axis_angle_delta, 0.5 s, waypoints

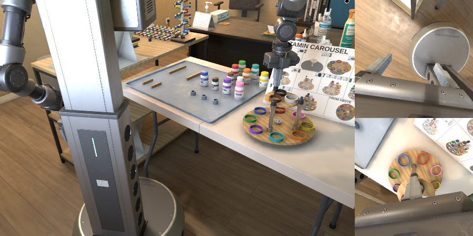R 164 -633 894, 0 0 -100, 36 -93 0, 0. L 95 248 584, 8 -3 -100, -13 -99 2, 110. Base. Camera -934 -457 1373, 84 17 -51, 18 -98 -3

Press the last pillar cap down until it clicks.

right position: 0.0 0.0 -1.7; rotation: 0.33 0.93 -0.19 0.1
left position: 0.0 0.0 0.0
